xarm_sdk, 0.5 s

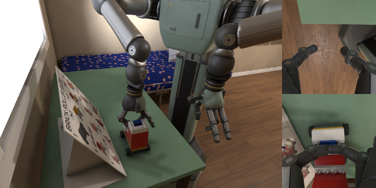R 513 13 66, 3 -1 -100, -83 55 -3, 0, tips 0 -8 127, 23 90 139, 0 3 128, -23 85 142. L 379 252 130, -1 0 -100, -56 -83 0, 44, tips 0 32 145, 23 -103 129, 0 -30 147, -23 -103 129. Base. Camera 928 355 530, -70 -51 -50, -62 79 5
right.set_servo_cartesian([512.6, 13.4, 66.2, -178.0, 0.3, -123.5])
right.set_gripper_position(0)
right.move_thumb(0.0, -8.2, 126.9)
right.move_index(23.0, 90.0, 139.3)
right.move_middle(0.0, 3.4, 128.3)
right.move_ring(-23.0, 85.2, 142.2)
left.set_servo_cartesian([378.8, 251.6, 130.5, 179.8, 0.2, -34.1])
left.set_gripper_position(297)
left.move_thumb(0.0, 31.8, 144.7)
left.move_index(23.0, -102.6, 129.0)
left.move_middle(0.0, -30.0, 146.6)
left.move_ring(-23.0, -102.5, 129.0)
base.move(0.0, 0.0, 0.0)

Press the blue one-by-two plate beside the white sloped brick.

right.set_servo_cartesian([512.4, 11.6, 75.4, -178.1, 0.0, -123.4])
right.move_thumb(0.0, 1.9, 121.7)
right.move_index(23.0, 84.8, 142.6)
right.move_middle(0.0, -13.0, 118.9)
right.move_ring(-23.0, 80.5, 144.4)
left.set_servo_cartesian([379.3, 251.7, 130.5, 179.8, 0.3, -34.1])
left.set_gripper_position(293)
left.move_thumb(0.0, 32.0, 145.1)
left.move_index(23.0, -102.6, 128.9)
left.move_middle(0.0, -30.7, 146.0)
left.move_ring(-23.0, -102.0, 129.6)
